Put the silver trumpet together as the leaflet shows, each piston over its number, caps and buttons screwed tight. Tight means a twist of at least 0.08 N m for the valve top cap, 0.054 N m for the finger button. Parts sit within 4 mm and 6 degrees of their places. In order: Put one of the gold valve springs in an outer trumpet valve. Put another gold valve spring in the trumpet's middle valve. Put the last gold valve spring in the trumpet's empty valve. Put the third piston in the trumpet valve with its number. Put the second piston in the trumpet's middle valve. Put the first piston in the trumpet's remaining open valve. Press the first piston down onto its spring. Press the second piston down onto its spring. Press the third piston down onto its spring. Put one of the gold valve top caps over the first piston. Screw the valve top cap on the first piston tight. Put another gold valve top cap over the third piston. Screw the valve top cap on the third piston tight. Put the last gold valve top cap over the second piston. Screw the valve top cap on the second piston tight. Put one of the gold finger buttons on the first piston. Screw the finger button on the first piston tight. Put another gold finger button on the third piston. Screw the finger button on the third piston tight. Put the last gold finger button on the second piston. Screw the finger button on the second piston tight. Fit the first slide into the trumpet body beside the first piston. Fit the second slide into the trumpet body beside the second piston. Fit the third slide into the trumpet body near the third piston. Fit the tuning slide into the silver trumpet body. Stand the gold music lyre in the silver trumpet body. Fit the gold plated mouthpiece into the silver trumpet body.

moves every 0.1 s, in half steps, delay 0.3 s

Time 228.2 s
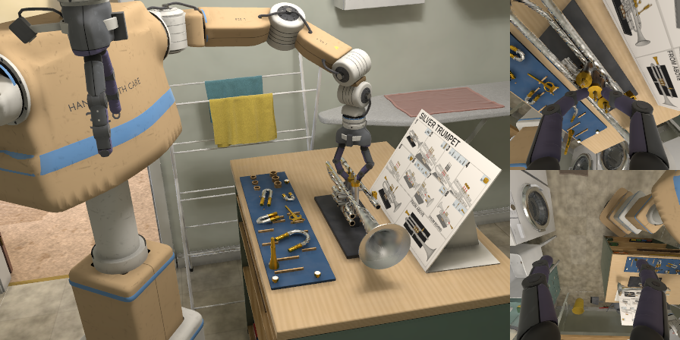C526 R455557400500600500484500599126t500426646i500574647e400493389 L563660551500600500589500454018t500518645i500483646e519561570

L496498500500388500500
L496498500500386500500
L496496500500396500500
L496496500500428500500i500499500
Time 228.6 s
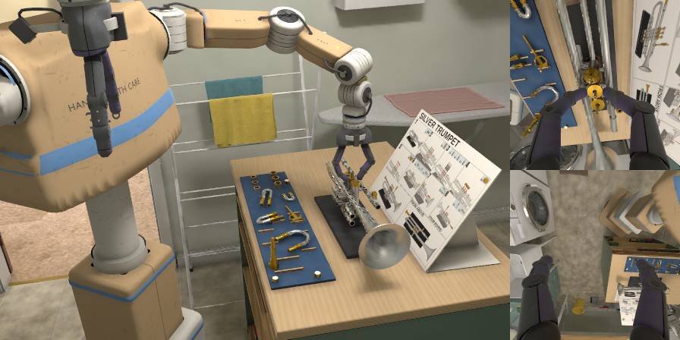C526 R455557400500600500484500599126t500426646i500574647e400493389 L563660550500600500594500535022t500520645i500481646e519565570

L496496500502462500500t500497501i500502501
L496496498500490500500t500492497i500514495
L496496498500512500500t500481492i500530486
L496496500500552500500t500475487i500536479
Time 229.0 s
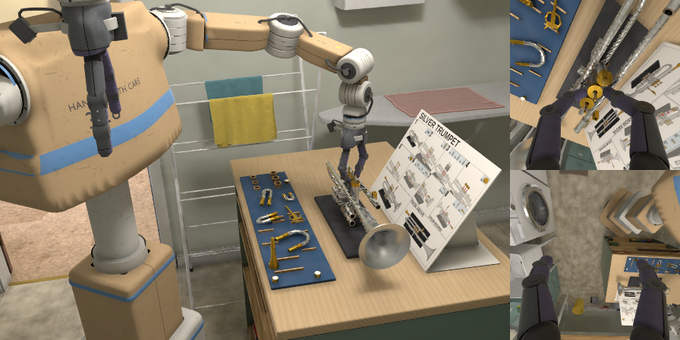C526 R455557400500600500484500599126t500426646i500574647e400493389 L563660551500600501569500572021t500519646i500481646e519567570

L496496500500590500500t500479490i500531483e504484492
L494496502500608500500t500480492i500530485
L494494502500612500500t500482492i500528486
L496496504502616500500t500483493i500527487
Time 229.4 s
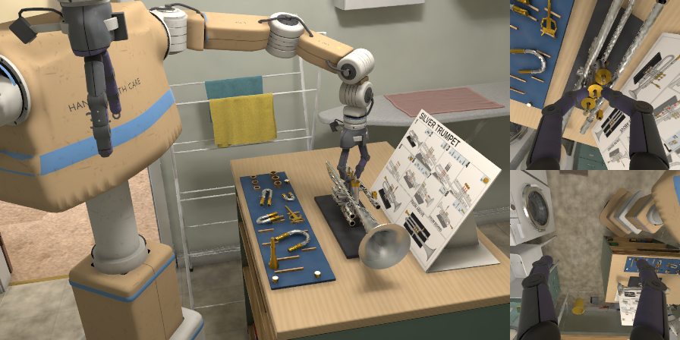C526 R455557400500600500484500599126t500426646i500574647e400493389 L563660550499600500590500544016t500517644i500484645e519565570

L496496504502606498500t500488495i500520492
L498496506500570498500t500496499i500507498
L500496506500524500500t500501500i500499500
L500496504500464500500t500503500i500498500
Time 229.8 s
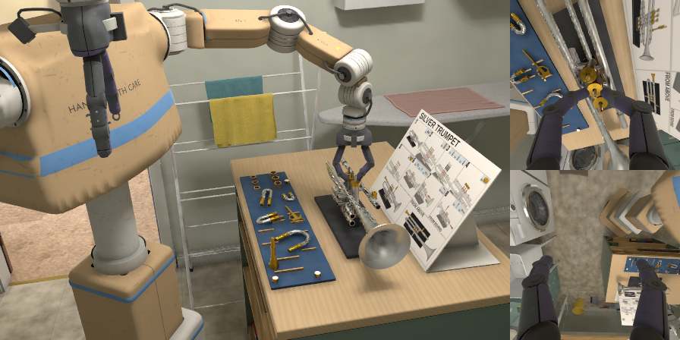C526 R454557399500600500484500599126t500426646i500574647e400493389 L562660550500600501591500459016t500517645i500484646e519562570

L498498502500416500500
L496498502500392500500i500500499
L496496500500390500500
L496496498500390500500t500499500
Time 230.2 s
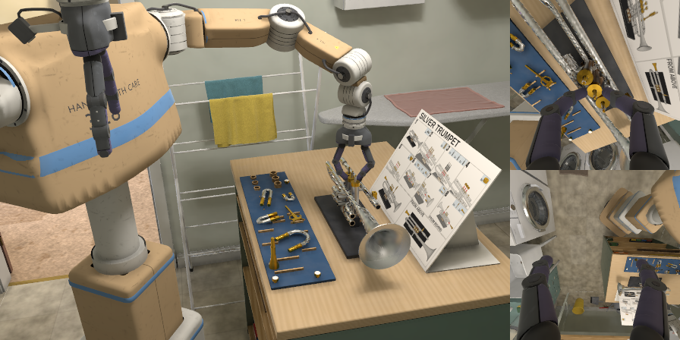C526 R455557400500600500484500599126t500426646i500574647e400493389 L562660551500600501599500483022t500520645i500481646e519563570

L496496498500396500500
L496496500502424500500i500501500
L496496500502462500500t500502501i500502501
L496496498500490500500t500495499i500508498e504496490
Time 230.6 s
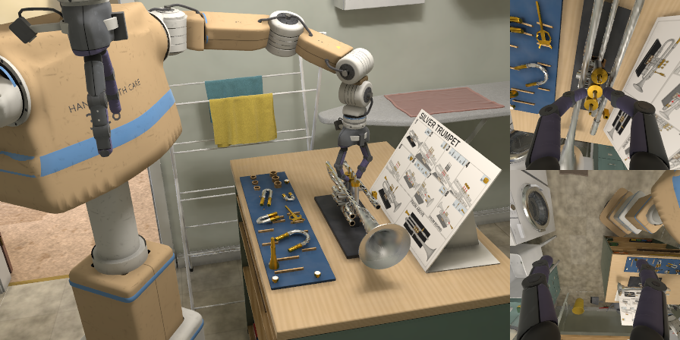C526 R455557400500600500484500599126t500426646i500574647e400493389 L563660551499600500576500565022t500520645i500481645e519567571

L496496498500512500500t500483494i500524490
L496496498500552500500t500473487i500536479
L496496498500590500500t500477489i500533481
L496496498500608500500t500479490i500530484
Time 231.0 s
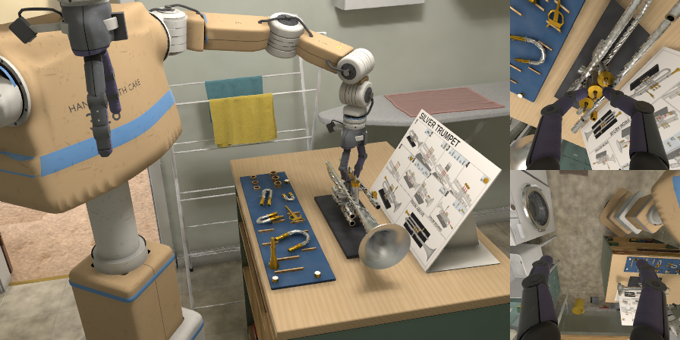C526 R455557400500600500484500599126t500426646i500574647e400493389 L563660551499600501575500566016t500517645i500484645e519566570

L496496500498614500500t500482492i500527487
L496496500498614500500t500483493i500524489
L496494498500606498500t500488496i500518493
L496496498500568498500t500496499i500507498
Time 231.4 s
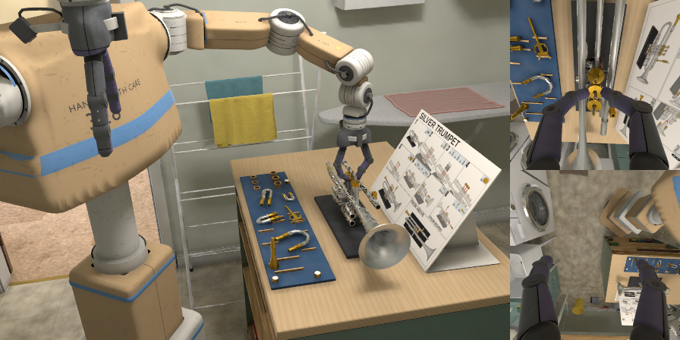C526 R455557400500600500484500599126t500426646i500574647e400493389 L562660551499600501600501504016t500517645i500484645e519564570

L498496500500524500500t500501500i500499500
L498496498500464500500t500503500i500498500
L496496498500414500500
L496496500500392500500i500500499
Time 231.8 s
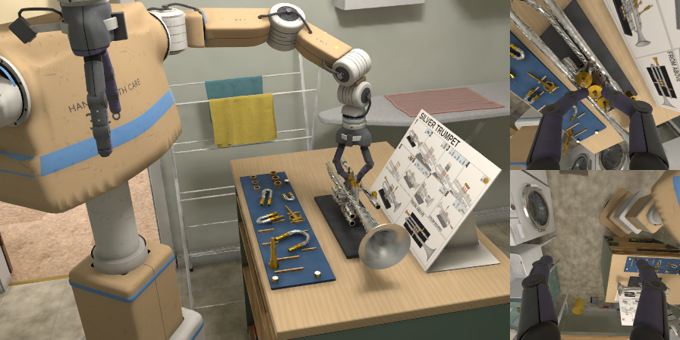C526 R455557400500600500484500599126t500426646i500574647e400493389 L563660551500600501589500454019t500518645i500483646e519562570

L496498500500388500500t500500499
L496498500500390500500e500510494
L496496500500394500500
L496494498500426500500
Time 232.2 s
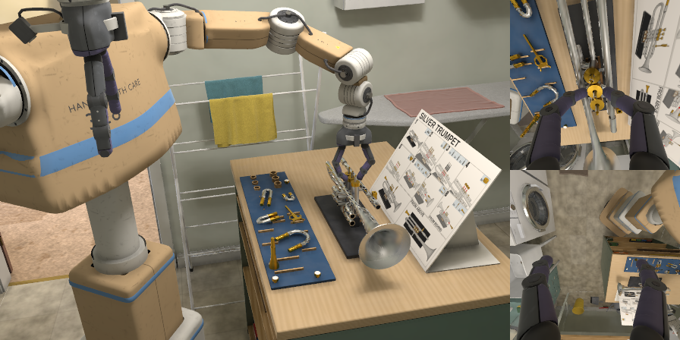C526 R455557400500600500484500599126t500426646i500574647e400493389 L563660551500600500597500524022t500520645i500481645e519565570

L496496500502464500500t500498501i500497501
Lt500492498i500513496
L494496498500510500500t500482493i500529487
L494496498500552500500t500474486i500539477
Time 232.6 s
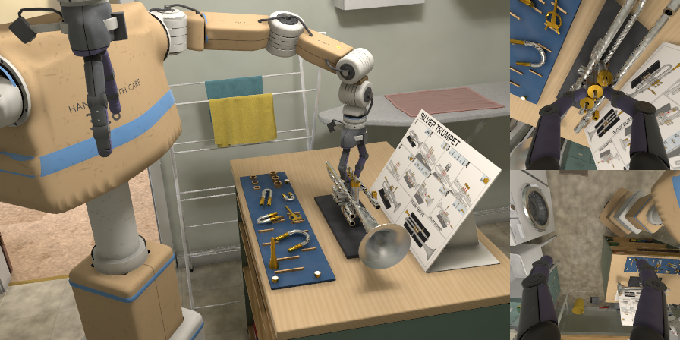C526 R455557400500600500484500599126t500426646i500574647e400493389 L563660551499600500570500572023t500520645i500480645e519566570

L496496500500592500500t500475487i500535480
L496498500500608500500t500476488i500533482
L498502502500612500500t500484493i500528485
L498502502500612500500t500486494i500526487
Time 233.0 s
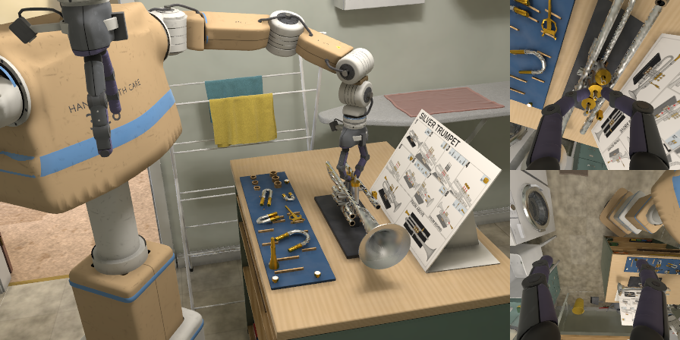C526 R454557400500600500484500599126t500426646i500574647e400493389 L562659550500600501590500544008t500512642i500488643e519565570

L498502500500606500500t500487495i500524489
L498504500500566500500t500490496i500521490
L500504500500526500500t500492497i500518492
Lt500494498i500515494
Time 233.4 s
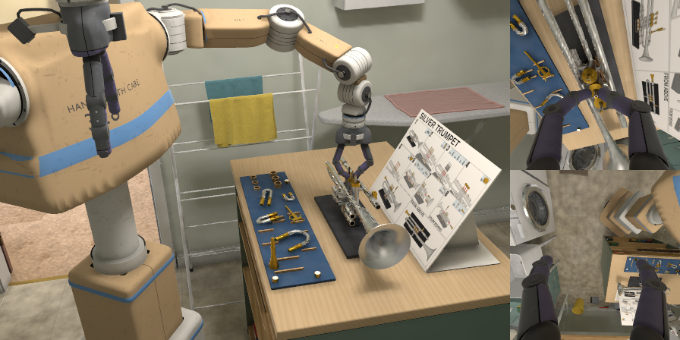C526 R454557400500600500484500599126t500426646i500574647e400493389 L562659551500600501594500465007t500512643i500488644e519562570

Lt500496498i500513495
Lt500497499i500511496
L500504500500504498500t500500501i500507498
L500504500500500498500t500506502i500498501
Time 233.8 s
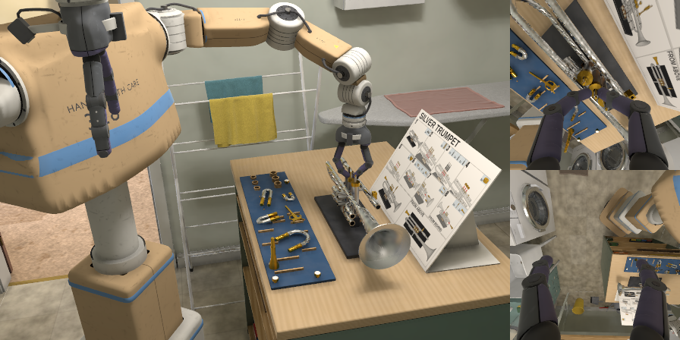C526 R454557399500600500484500599126t500426646i500574647e400493389 L562659551500600501589501455008t500512643i500487644e520561569

L500504500500460500500t500510503i500491502
L500504500500416500500t500512503i500490502
L496504500500392500500t500512504i500490503
L496500500500384498500t500505501i500493502
L496496500500388498500t500501500i500498501
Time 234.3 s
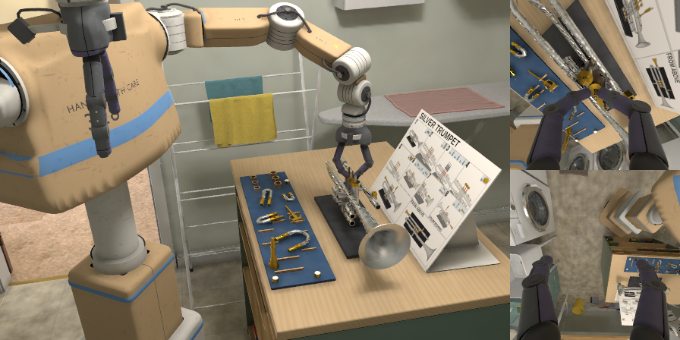C526 R454557400500600500484500599126t500426646i500574647e400493389 L563659551500600501596501472017t500517645i500484645e520563569

L494496500500396500500t500498500i500501500
L494496500500426500500
L496496498500462500500t500494500i500507500e504498490
L496496498500490500500t500497499i500504499
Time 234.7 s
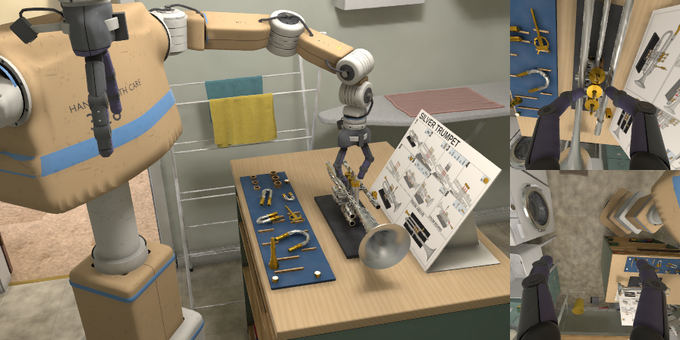C526 R455557400500600500484500599126t500426646i500574647e400493389 L563660551500600501585500552032t500524646i500476647e519567570

L496496498500512500500t500491497i500513496
L496496498500552500500t500484493i500523490
L496496498500592500500t500483494i500522491
L496496500500610498500i500521491
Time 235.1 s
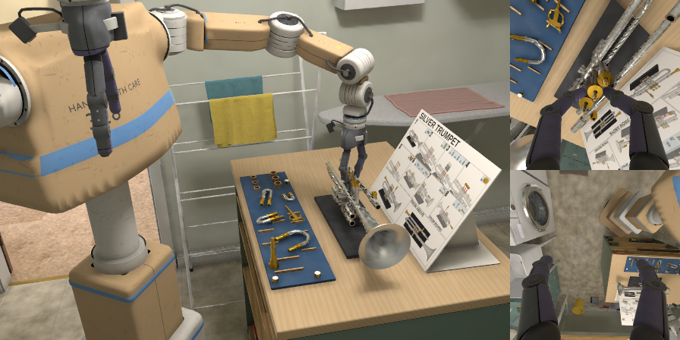C526 R455557400500600500484500599126t500426646i500574647e400493389 L563660551499600501570500571022t500520646i500481647e519566570

L496494500500610500500t500486495
L496496500500610500500t500488495i500518492
L496496498500604500500t500491497i500513495
L496496500500570500500t500497499i500505499
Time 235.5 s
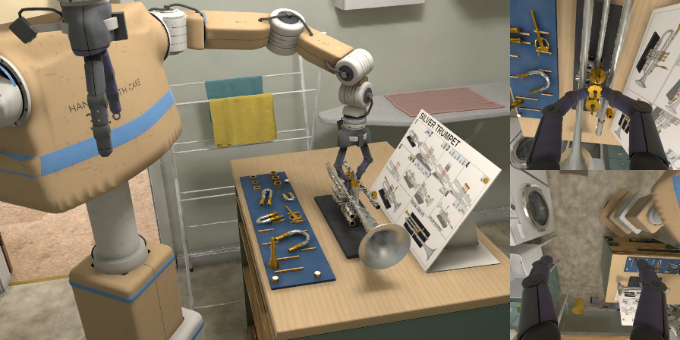C526 R455557400500600500484500599126t500426646i500574647e400493389 L563660551500600501600500503017t500517645i500484646e519563570

L496496498500524500500t500501500i500499500
L496496500500464500500t500503500i500498500
L498496502500414500500
L498498502500392498500
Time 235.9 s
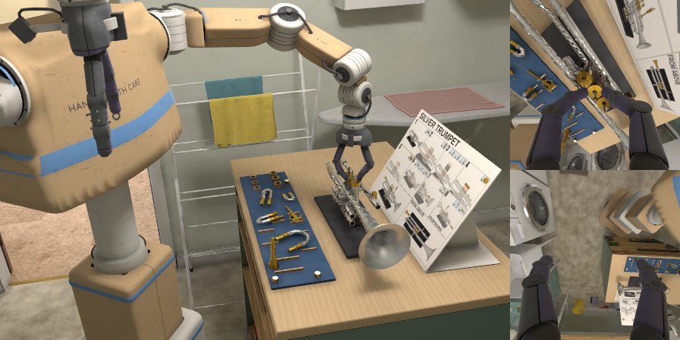C526 R455557400500600500484500599126t500426646i500574647e400493389 L562660550500600501589500454019t500518646i500482646e520561570

L496498500500388498500i500499500
L496496498500386500500
L496496498500394500500
L494496498500426500500t500501500i500499500
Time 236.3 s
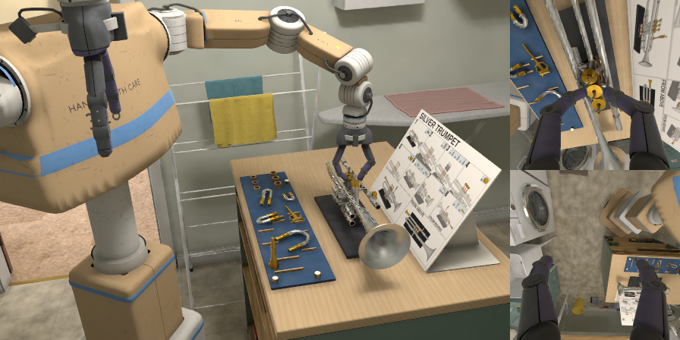C526 R455557400500600500484500599126t500426646i500574647e400493389 L563660551500600501599500514024t500521646i500480646e519565571

L496496500500464500500t500497500i500503500
L496496500500490500500t500493498i500509497
L496496500500512500500t500497500i500503500
L496496500500552500500t500494498i500509497
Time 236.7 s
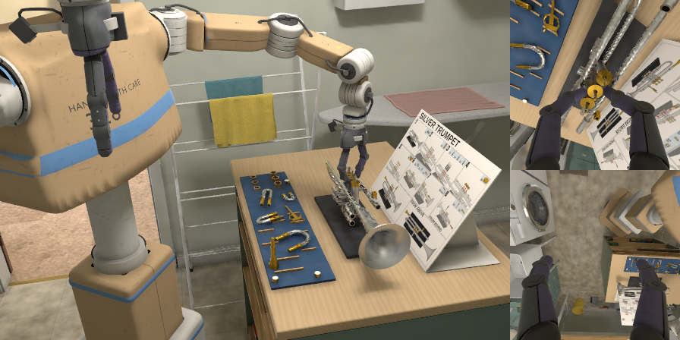C526 R455557400500600500484500599126t500426646i500574647e400493389 L563660551500600500570500572024t500520646i500480646e519567571

L496496498500590500500t500487495i500519493e504482490
L496496498500608500500t500485493i500523489
L496496498500614500500t500486494i500520491
L494496502502612500500t500487495i500520492
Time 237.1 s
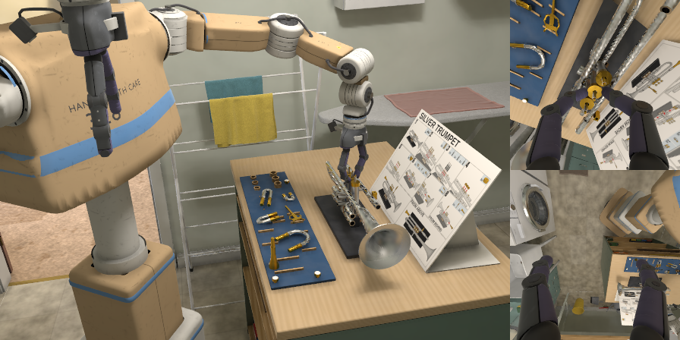C526 R455557400500600500484500599126t500426646i500574647e400493389 L563660551499600501590500544018t500518645i500483646e519565570

L496496508500606498500t500491497i500515494
L496500506500572500500t500497499i500505498
L498504506500524500500t500504501i500497501
L500504506500462500500t500508502i500494501
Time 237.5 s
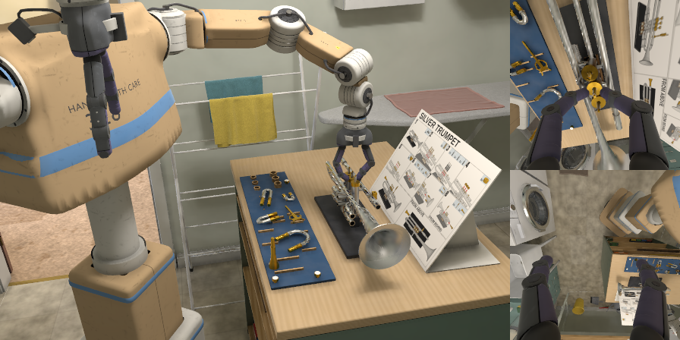C526 R454557399500600500484500599126t500426646i500574647e400493389 L562660550500600501596500473015t500515644i500484645e519561570

L500504504500414500500t500507502
L498504504502390500500
L496500502500386500500
L494496500500388500500
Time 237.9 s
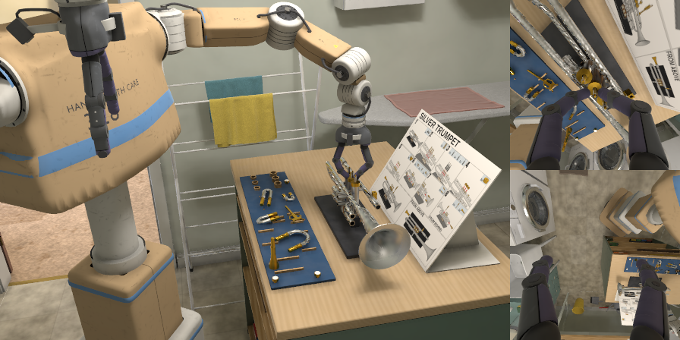C526 R454557399500600500484500599126t500426646i500574647e400493389 L562659550500600500596500472017t500516644i500483645e519563570

L494496500500392500500
L494496498500426500500
L496496498500462500500t500502501i500503501
L496496498500490500500
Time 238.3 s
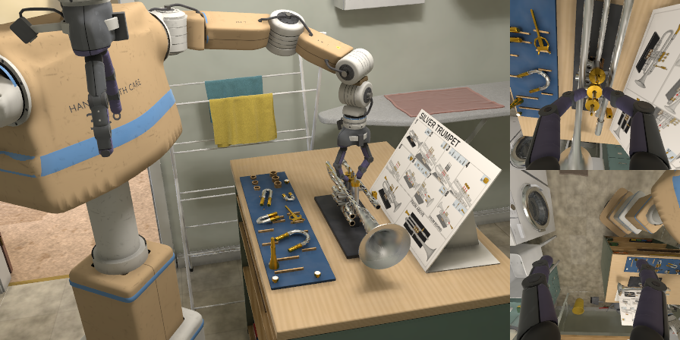C526 R455557400500600500484500599126t500426646i500574647e400493389 L563660551499600500585500552023t500519645i500480646e519566571

L496496500500512500500t500502501i500503501
L496496500500552500500t500493498i500509497
L496496498500590500500t500484494i500520491e506484488
L496496500500608498500t500480492i500527486
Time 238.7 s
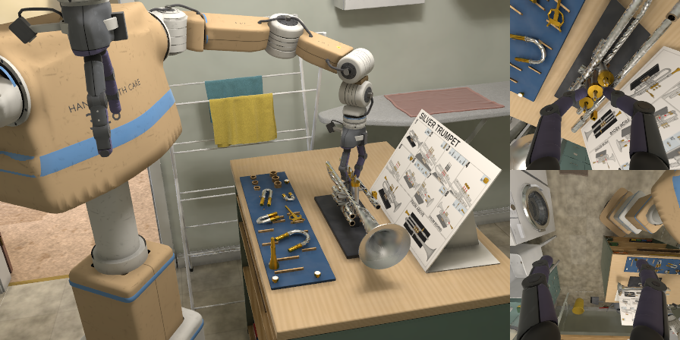C526 R455557400500600500484500599126t500426646i500574647e400493389 L562660551499600500570500571022t500521646i500482647e519567571

L498496500500614498500t500487495i500518492
L496496504502612500500i500519492
L496498508502604500500t500492497i500518493
L498502508500564500500t500495498i500515494
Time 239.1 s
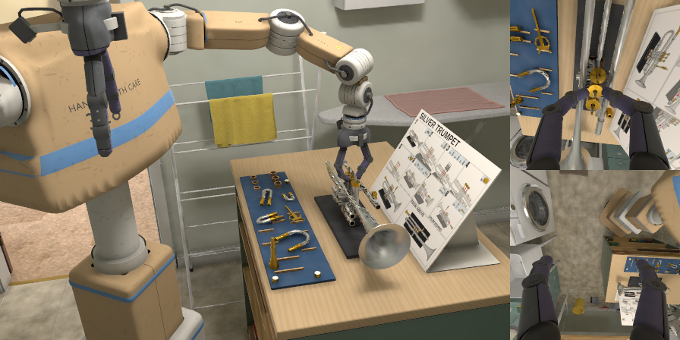C526 R455557399500600500484500599126t500426646i500574647e400493389 L563660549500600500600500503015t500515644i500484646e519563570

L500504506500524500500i500510496
Lt500497499i500511496
Li500510496
Lt500498500i500509497
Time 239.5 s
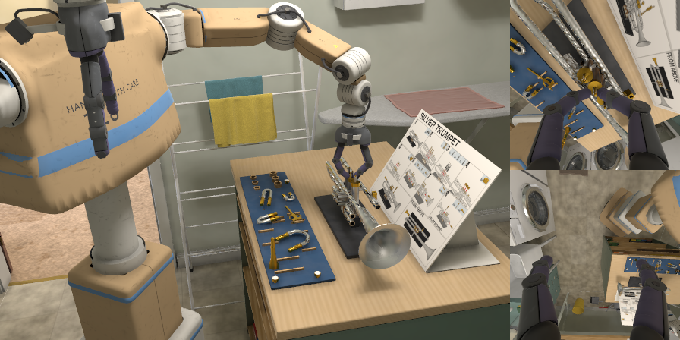C526 R454557399500600500484500599126t500426646i500574647e400493389 L562659550500600500589500455009t500512643i500487645e520561570

Lt500501501i500505498
Lt500507503i500497501
L500506506t500511503i500491502
Lt500513503i500490502
Lt500511502i500491502
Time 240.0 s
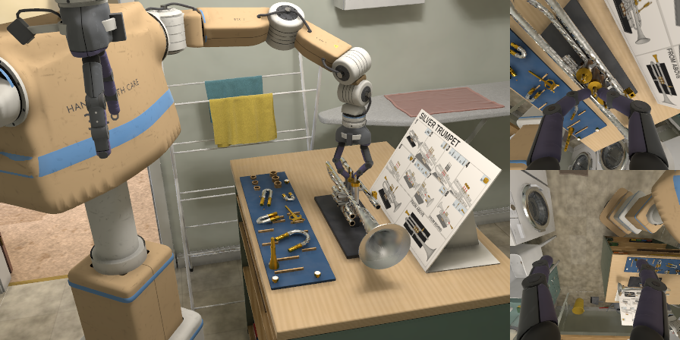C526 R454557399500600500484500599126t500426646i500574647e400493389 L562659550500600500589500454009t500512643i500486645e520561570

Lt500505501
Lt500500501i500499500
L496492500t500498500i500501500
L496478500
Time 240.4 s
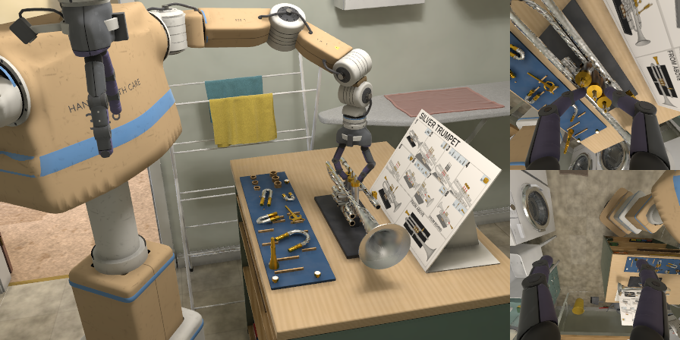C526 R455557400500600500484500599126t500426646i500574647e400493389 L563660551500600500589500454033t500526646i500476647e520562570

L496460498500498500500t500499500
L494444492500490500500t500493498i500509497
L488442486500478500500t500497500i500503500
L477456464500462500500t500493498i500510497
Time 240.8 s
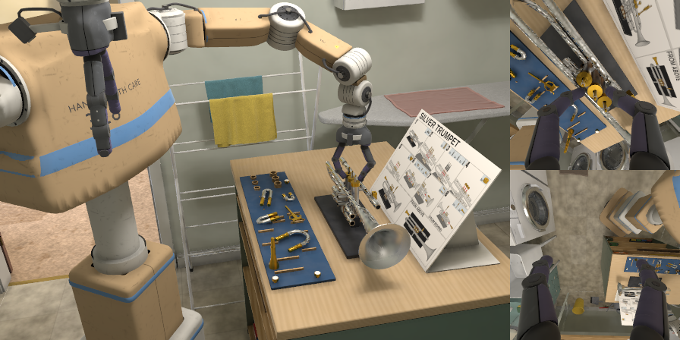C526 R455557400500600500484500599126t500426646i500574647e400493389 L562658551500600500589500455031t500524646i500477647e519559571

L467478443502452500500t500501501i500498501
L459498425502446500500e511504470
L455514415500444500500i500496502e511512460
L450526409498442500500
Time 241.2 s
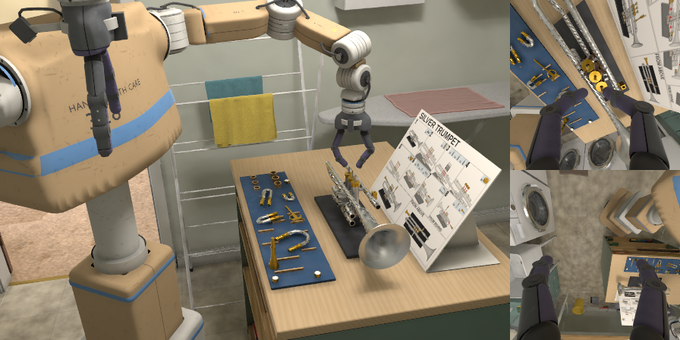C526 R454557400500600500484500599126t500426646i500574647e400493389 L560648545500600500597500475017t500518645i500484645e519555572

L450534409498446500500
L448540409500446502500
L448544409500446502500
L453548413500446500500
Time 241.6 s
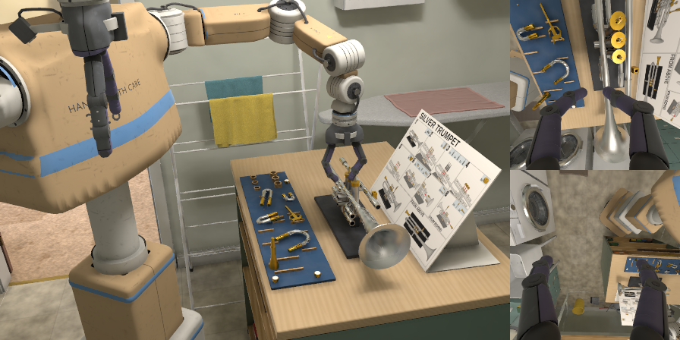C526 R455557400500600500484500599126t500426646i500574647e400493389 L549653524500600501598500520024t500520646i500480647e521560563

L453554415500446498500
L457558421498448498500
L459562427498448500500
L469558445498454500500
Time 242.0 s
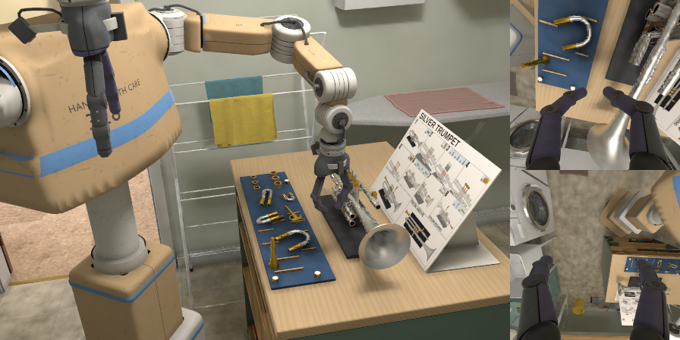C526 R455557399500600500484500599126t500426646i500574647e400493389 L540663507499600501585500553024t500520646i500480647e521570548

L477554462500460498500
L486540480500472498500
L494522494498486500500
L496510500498494500500
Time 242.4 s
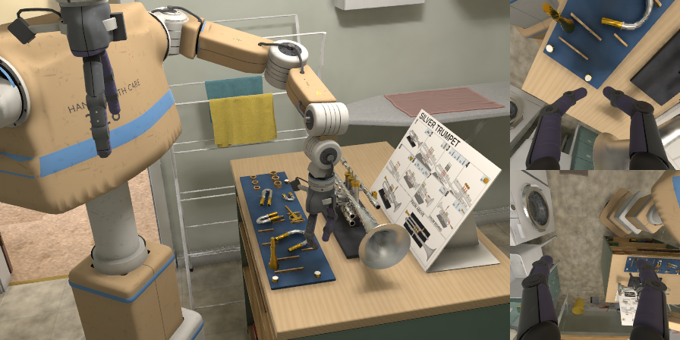C526 R454557399500600500484500599126t500426646i500574647e400493389 L533676493499600501561500580024t500521646i500480647e516581534

L498502500
L498500502
L498498502500500500500
hold
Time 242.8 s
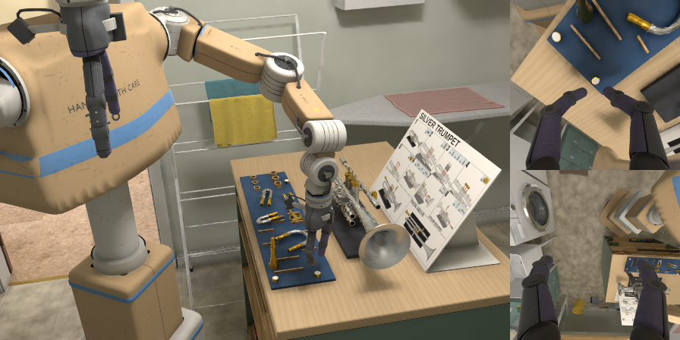C526 R454557399500600500484500599126t500426646i500574647e400493389 L532682491499600500552500586024t500521646i500480647e514584533

hold
hold
hold
L498498504
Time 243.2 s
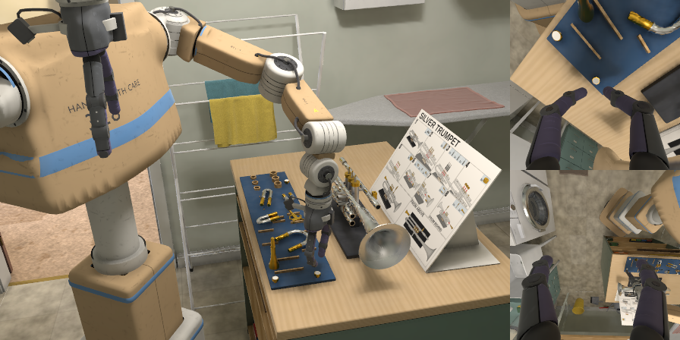C526 R454557399500600500484500599126t500426646i500574647e400493389 L532682491499600500552500586024t500521646i500480647e514584533

L500498506
hold
L498498504
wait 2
L496514502500500498500
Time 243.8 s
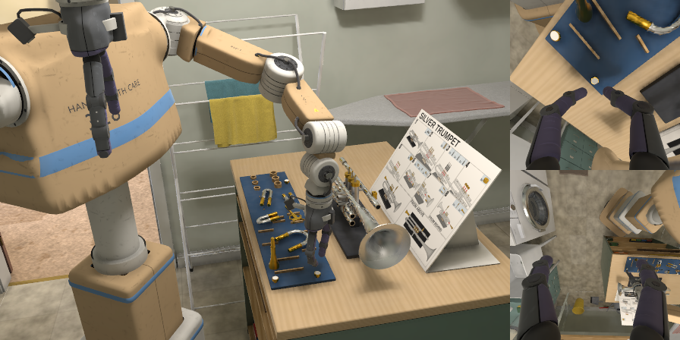C526 R454557399500600500484500599126t500426646i500574647e400493389 L532682491499600500552500586024t500521646i500480647e514584533

L494530504
L494540504
L496538502
L496532500
L498520502t500494500i500506500
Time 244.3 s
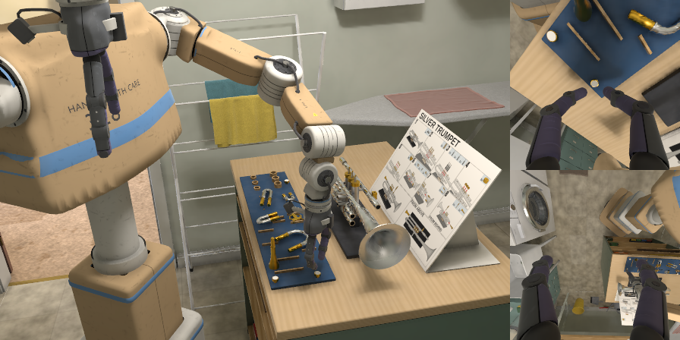C526 R454557399500600500484500599126t500426646i500574647e400493389 L532688492500600501552500586024t500521646i500480647e512587531

L498510502
L498504502t500497500i500503500
Lt500494498i500510497
Lt500490496i500515494
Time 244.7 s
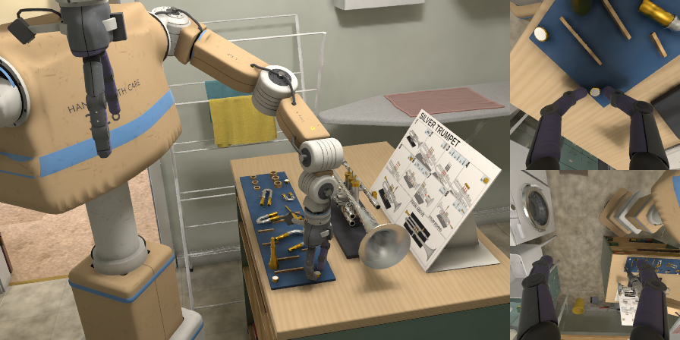C526 R454557399500600500484500599126t500426646i500574647e400493389 L532693492500600501552500586016t500516646i500484647e510590528

hold
Li500512496
L496496502t500491496i500513495
L496482502t500489496i500514494
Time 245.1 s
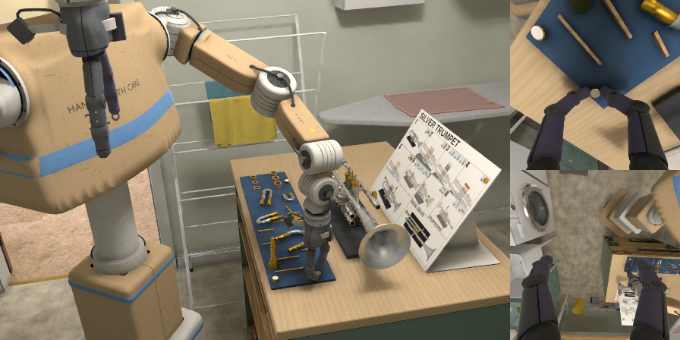C526 R454557399500600500484500599126t500426646i500574647e400493389 L532694492500600501552500586011t500514646i500487646e510591528

L498466504500496500500i500515494
L502452510500478500500
L504444518500460500500
L508442530500450500500e523472542
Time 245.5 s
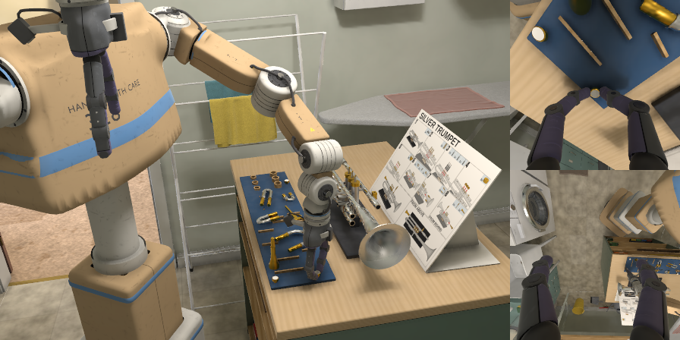C526 R454557399500600500484500599126t500426646i500574647e400493389 L532692492500600500551500586011t500514646i500487646e511589530

L515444540500446500500
L519448548500444500500
L521448550500442500500
L521450556500442502500e515468546
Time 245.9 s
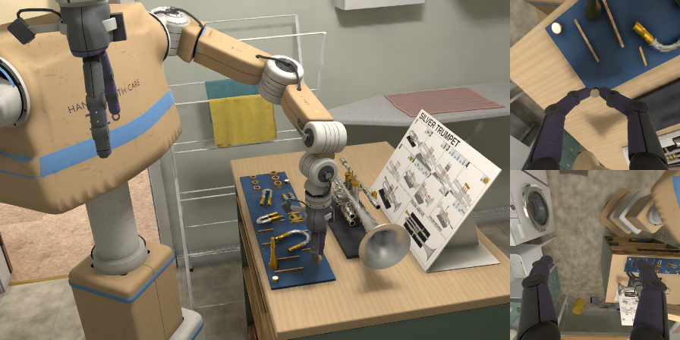C526 R454557399500600500484500599126t500426646i500574647e400493389 L534680496500600500524499597010t500514646i500487646e516583540

L521454558500444502500e513464546
L523454558500444500500e511460546
L525454560500444500500e509456544
L525456562500444500500e507456540
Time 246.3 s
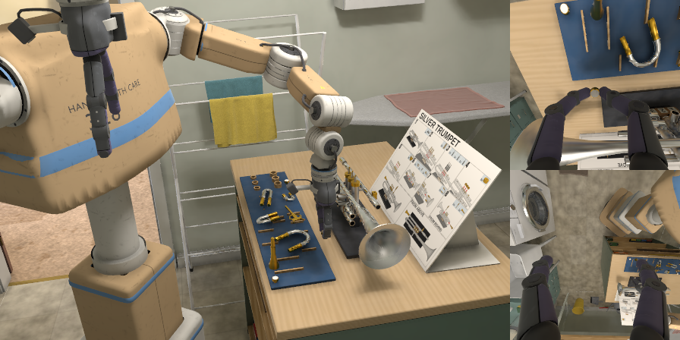C526 R454557399500600500484500599126t500426646i500574647e400493389 L539670507500600500481500598010t500514646i500487646e519577552

L525458562500442500500e503460540
L525460564500442500500e501466538
L525460564500444502500e497470536
L525462562500442502500e495468532
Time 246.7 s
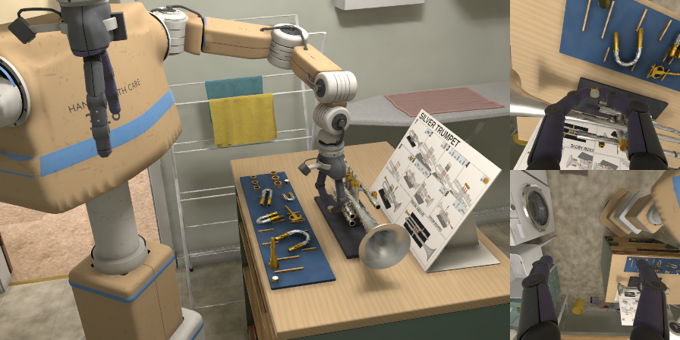C526 R454557400500600500484500599126t500426646i500574647e400493389 L544661520500600500443500582010t500514646i500487646e520568563

L525466560502442500500e496468524
L523468558502446500500e496468520
L523470560500444500500e496470522
L523474556500444500500e496482518
